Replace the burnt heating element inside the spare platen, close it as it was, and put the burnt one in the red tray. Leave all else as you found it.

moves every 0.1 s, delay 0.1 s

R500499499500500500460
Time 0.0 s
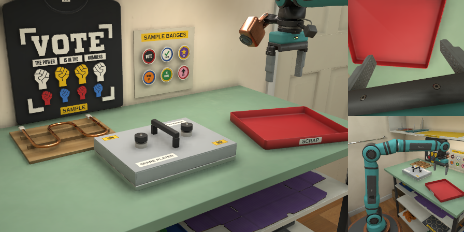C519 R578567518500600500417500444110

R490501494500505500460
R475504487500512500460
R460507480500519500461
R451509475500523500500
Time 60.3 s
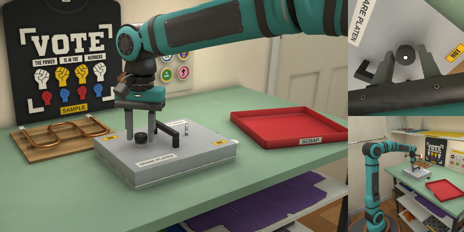C519 R480593466500600500407500537041

R501499500500575500500
R501499500500574500500
R501499500500574500500
R501499499500570500500
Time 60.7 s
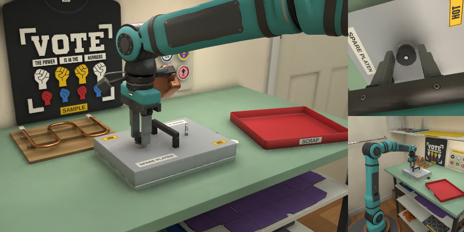C519 R480593466499600500461500592041

R501499499500552499500
R501499499500531500500
hold
R501499500500501500460
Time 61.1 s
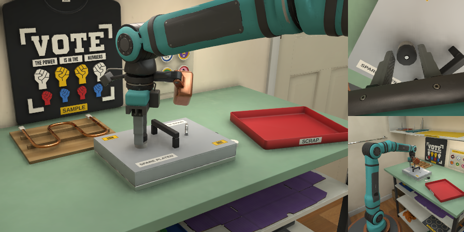C519 R480593466500600500514500599041

R501498500500479500500
R501498500500457500500
R501498499500439500500
R501498499500430500500
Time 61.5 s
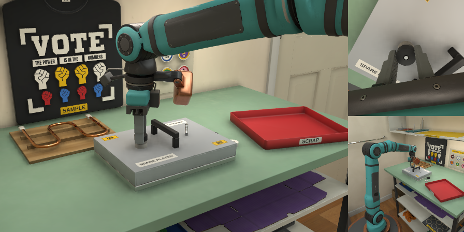C519 R480593466500600500492500600029

R501498499500427500500
R501498500500426500500
R501498500500426500500
R501498500500425500500
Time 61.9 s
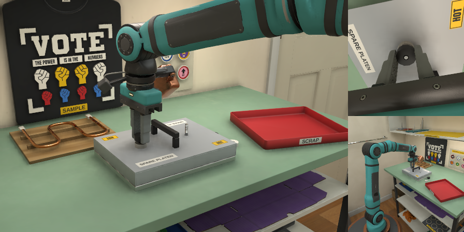C519 R480593466499600500425500566029

R501498500500425500500
R500498500500425500500
R500498500501426500500
R500498500501426500500
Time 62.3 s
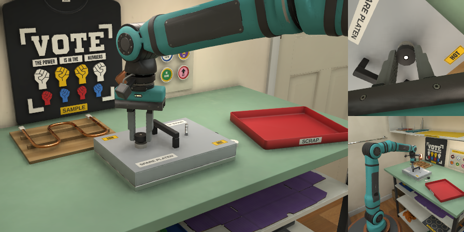C519 R480593466500600500400500494029

R500498500501426500500
R500499500501425500500
R500499500501425500500
R500498500500425500500
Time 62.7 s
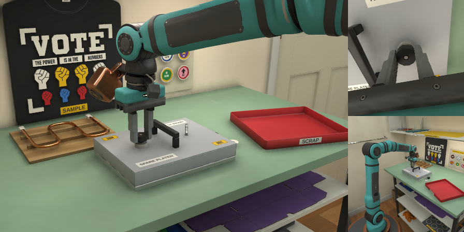C519 R480593466500600500434500425029

R500498500500426500500
R500498500500426501500
R500498500500426501500
R500498499500426501500
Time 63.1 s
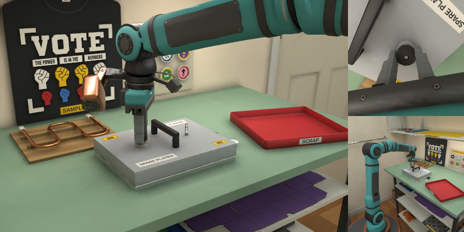C519 R480593466500600500506500400029

R499498499500426501500
R499498499500425501500
R500498499500425501500
R500498499500425501500
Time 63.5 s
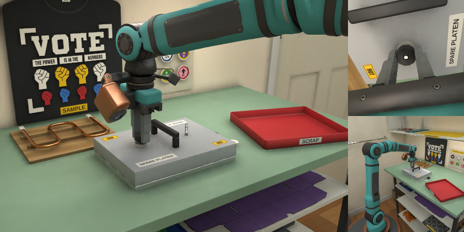C519 R480593466500600500575500434029

R500498499500426501500
R500498499500426501500
R500498499500426501500
R500498499500429500500
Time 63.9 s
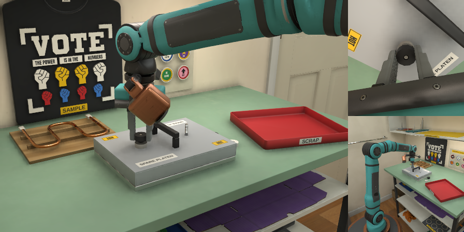C519 R480593466500600500600500506029

R500498499500447500500
hold
hold
hold
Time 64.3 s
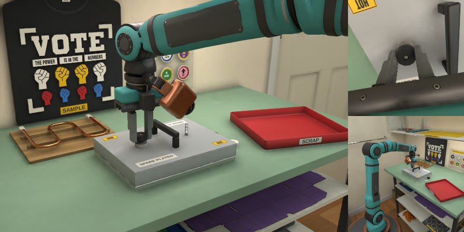C519 R480593466500600500582500557029

hold
hold
R501499499500522501512
R501499499500544501500
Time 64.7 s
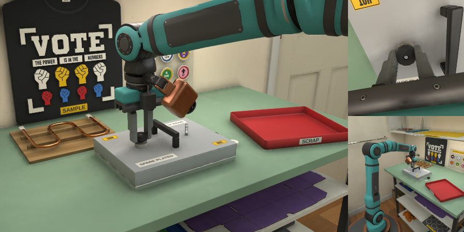C519 R480593466500600500581500558029

R501499499500563501500
R501499499499571500500
R501499499499573500500
R501498500499574500500
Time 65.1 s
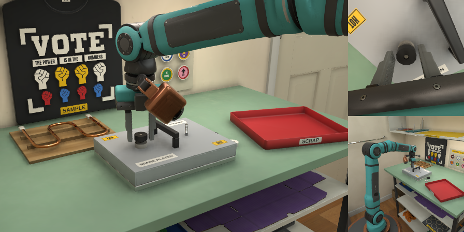C519 R480593466500600500600500501041

R501498500500574500500
R501498500500574501500
R501499500500574501500
R501499499500574501500
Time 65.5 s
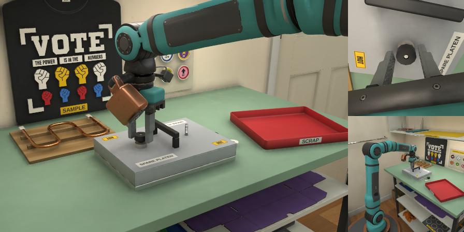C519 R480593466500600500572500430041

R501499499500575500500
R501499499500575500500
R501498500500575500500
R501498500500574500500
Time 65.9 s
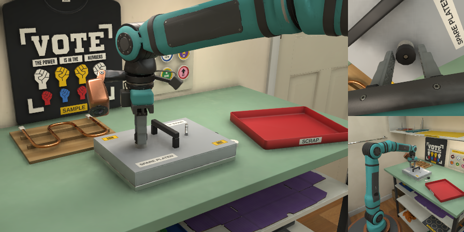C519 R480593466500600500501500400041

R501498500501574500500
R501499499501574500500
R501499499501574500500
R501499499500574500500
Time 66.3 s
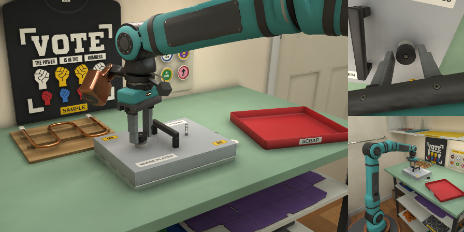C519 R480593466500600500430500429041

R501499500500574500500
R501499500500574500500
R501499500500575500500
R501498499501575500500
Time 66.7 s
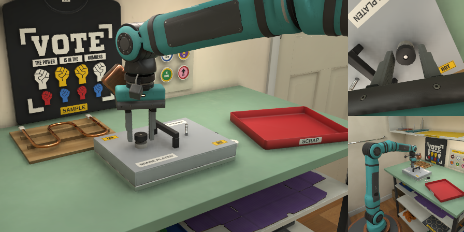C519 R480593466500600500400500499041

R501498499500575500500
R501498499500574500500
R501499500500574500500
R501499500500574500500
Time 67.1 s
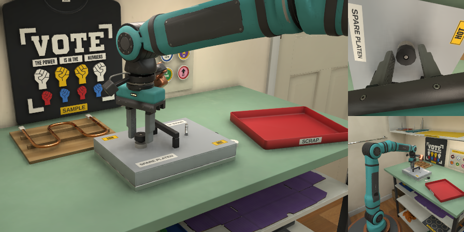C519 R480593466499600500429500570041

R501499500500574499500
R501499499500571500500
R500499499500553500500
hold
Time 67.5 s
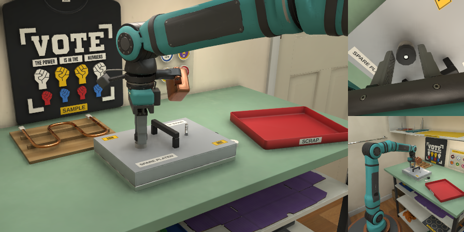C519 R480593466500600500498500600041

hold
R501499500499500500460
R501498500499479500500
R502498500500457500500
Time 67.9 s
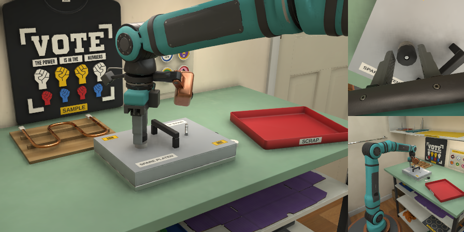C519 R480593466500600500515500599029

R502498499500439500500
R502498500500430500500
R501498500500427500500
R501498500500425500500
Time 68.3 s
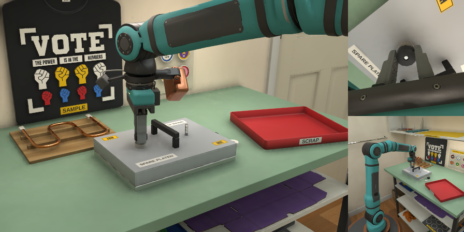C519 R480593466500600500456500590029

R501498500500425500500
R501498500500425500500
R501498501500425500500
R501498501501425500500
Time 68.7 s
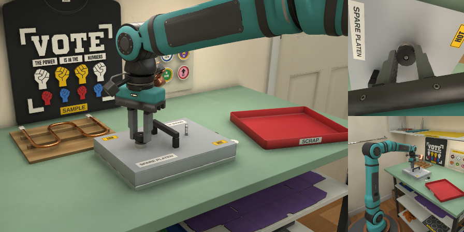C519 R480593466500600500405500533029

R501498501501425500500
R500498501501426500500
R500498501501426500500
R500498501501426500500
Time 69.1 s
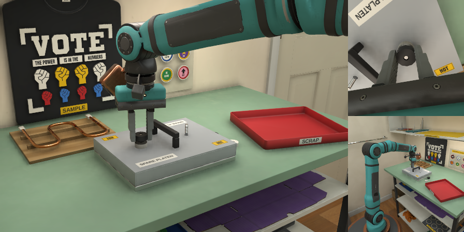C519 R480593466500600500410500456029

R500498501500425500500
R499498501500425500500
R499498501500425501500
R499498500500425501500
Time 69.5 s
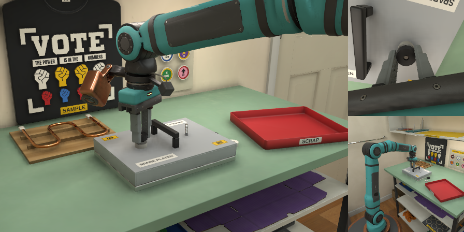C519 R480593466500600500467500405029

R499498500500425501500
R499498500500425501500
R499498500500426501500
R499498499500426501500
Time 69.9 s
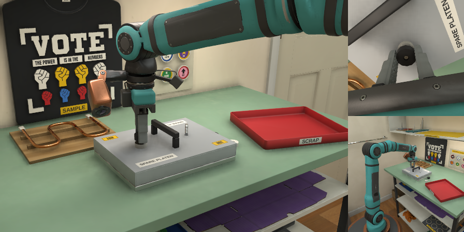C519 R480593466500600500544500410029

R499498499500426501500
R499498499500425501500
R499498499500425501500
R500498499500425500500
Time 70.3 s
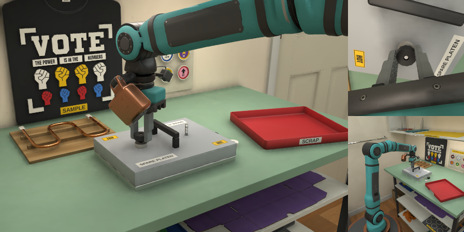C519 R480593466500600500594500467029

R500498498500425500500
R500498498500429500500
R500498498500447500500
hold
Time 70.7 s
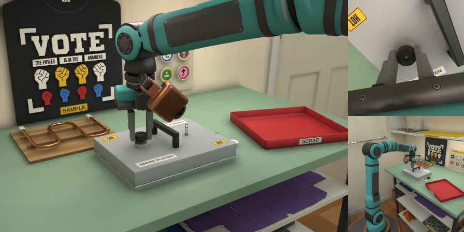C519 R480593466500600501591500542029

hold
R501498498499495500500
hold
hold
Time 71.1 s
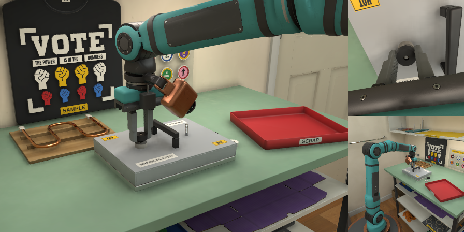C519 R480593466500600500581500558029

hold
R501498499500522500512
R501498499500544500500
R501499499500564501500
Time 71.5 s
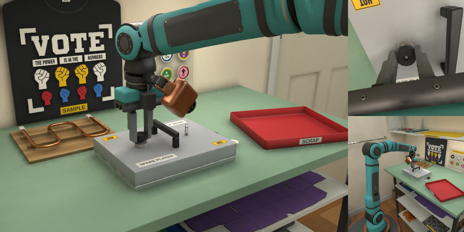C519 R480593466500600500585500552041

R501499500499571501500
R501499500499574501500
R501499500499574500500
R501499499500574500500
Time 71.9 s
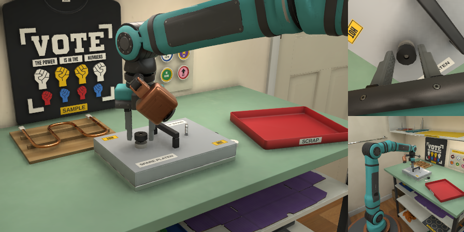C519 R480593466500600500598500482041

R501499499500574500500
R501498499500574500500
R501498500500574501500
R501499500500575501500
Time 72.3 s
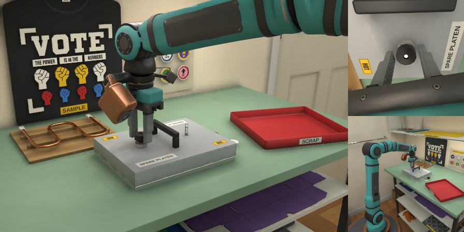C519 R480593466500600500557500418041

R501499500500575501500
R501499499500575500500
R501498499500574500500
R501498499500574500500
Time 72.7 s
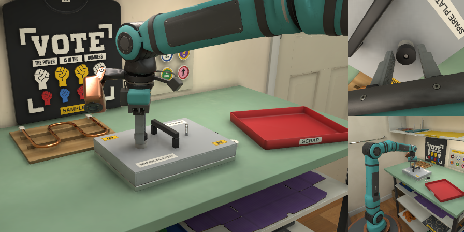C519 R480593466500600499481499402041

R501498500501574500500
R501499500501574500500
R501499500501574500500
R501499499500574500500
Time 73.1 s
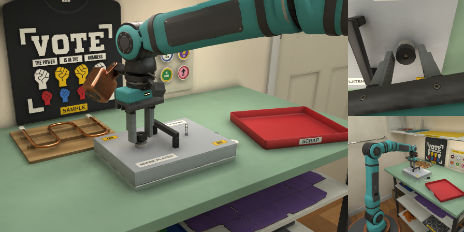C519 R480593466500600500417500444041

R501499499500574500500
R501499499500575500500
R501499500500575500500
R501499500500574500500
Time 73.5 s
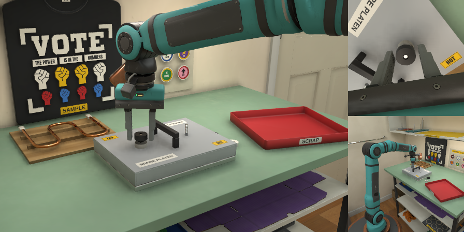C519 R480593466500600500402500518041

R501498500500574500500
R501498499500574500500
R501498499500574500500
R501499499500574500500
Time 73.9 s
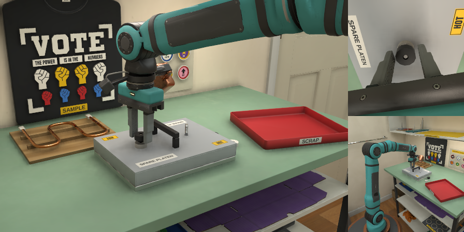C519 R480593466499600500443500583041

R501499500500571500500
R501499500499553500500
hold
R501499500499513500500
